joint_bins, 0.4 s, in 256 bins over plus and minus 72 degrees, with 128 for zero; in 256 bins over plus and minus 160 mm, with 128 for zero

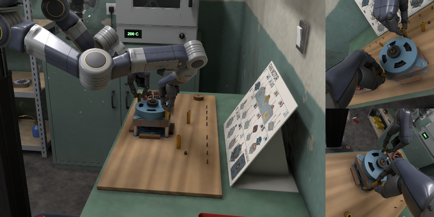R joints 6 73 -59 34 91 -102 -104, 549 -51 128, 0 0 -100, -65 76 0, 1, tips 15 35 124, 16 57 125, 6 45 63, -10 42 57, -22 42 51. L joints 20 36 -70 113 2 -107 63, 435 55 128, 0 -1 -100, -98 -19 0, 1, tips 14 -35 124, 16 -58 125, 6 -44 65, -10 -41 57, -22 -41 52. Torso joints 644. Base. Camera 658 -1272 643, -9 92 -39, 99 11 2

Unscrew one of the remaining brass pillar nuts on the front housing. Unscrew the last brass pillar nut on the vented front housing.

137 122 129 144 128 138 150 17 128 121 129 128 134 129 128 128 128 128 128 128 128 128 128 140 129 122 132 139 140 111 13 128 133 129 128 123 129 128 128 129 128 128 129 128 128 128 128 128 128 128
